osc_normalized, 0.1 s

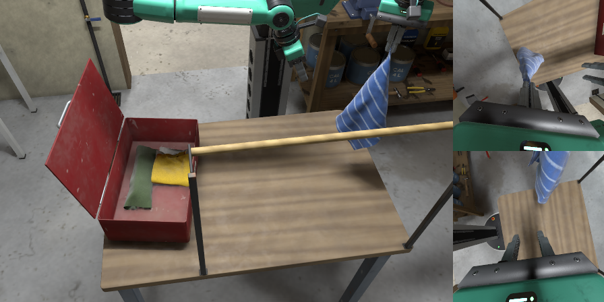R 427 -73 376, 4 40 -92, 100 -5 3, 39. L 515 116 501, 0 1 -100, -55 -83 -1, 2. Base. Camera 1270 -420 1091, -63 10 -77, 16 99 0

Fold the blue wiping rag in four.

[0.007, 0.027, -0.012, 0.069, -0.002, -0.006, 0.29, -0.008, -0.006, 0.000, 0.007, -0.012, 0.098, 0.95, 0.000, 0.000, 0.000]
